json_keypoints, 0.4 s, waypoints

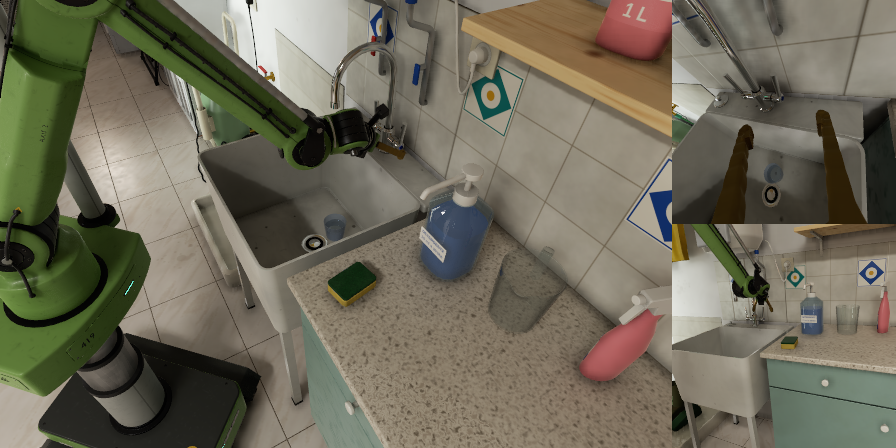R 642 580 452, 20 76 -61, 94 -33 -10, 96. Camera 774 -367 1112, -19 68 -71, 96 27 0
{"arm": {"points": [618.6, 488.9, 525.4, 588.0, 599.5, 457.7, 696.7, 561.5, 445.5]}}

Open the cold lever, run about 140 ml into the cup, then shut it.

{"done": true}
